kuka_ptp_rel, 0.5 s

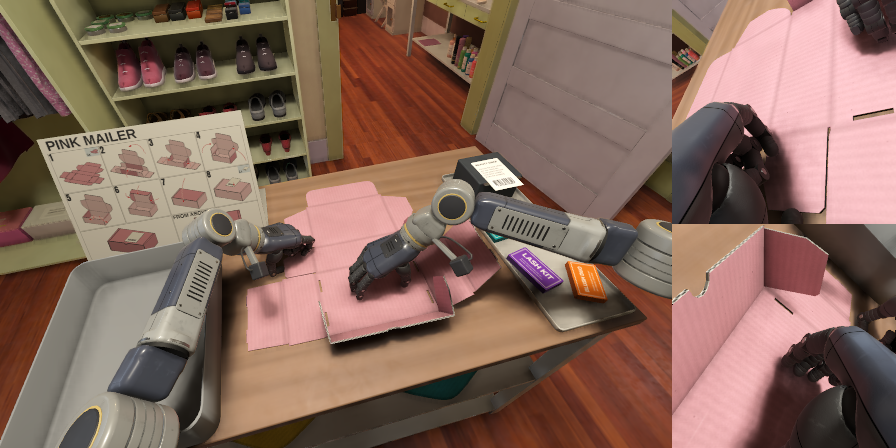R joints 18 69 -81 75 93 -63 -45, 479 56 17, 1 2 -100, -5 100 2, 84, tips 15 -3 124, 21 96 125, 4 96 126, -12 97 122, -28 97 106. L joints 47 67 -76 61 98 -65 -59, 593 233 1, 4 -8 -100, -48 87 -9, 31, tips 14 -14 108, 16 -77 108, 6 -44 74, -10 -40 66, -21 -39 60. Torso joints 509. Base. Camera 154 183 584, 68 -8 -73, -18 -98 -5

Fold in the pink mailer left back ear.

R: PTP_REL {A1 0.07, A2 -0.14, A3 -0.02, A4 -0.14, A5 0.05, A6 0.04, A7 -0.26}
R: GRIP(69.9)
R: SET_middle({middle_x 0.6, middle_y 0.7, middle_z -1.3})
L: PTP_REL {A1 -1.15, A2 2.86, A3 1.27, A4 5.81, A5 0.01, A6 0.77, A7 7.86}
L: GRIP(25.0)
L: SET_thumb({thumb_x 1.6, thumb_y -2.8, thumb_z -1.3})
SET_torso({t1 0.9})
